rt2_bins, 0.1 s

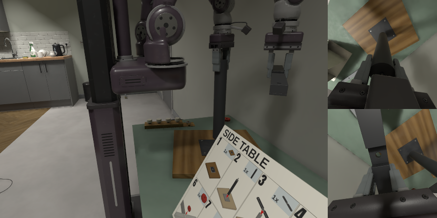R 405 -248 368, -2 1 -100, -78 62 2, 34. L 303 -65 375, 1 0 -100, 86 51 1, 47. Base. Camera -65 -804 478, 17 93 -32, 98 -19 -4

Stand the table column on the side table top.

0 128 128 128 128 128 128 190 128 128 125 128 128 128 152 128 128 128
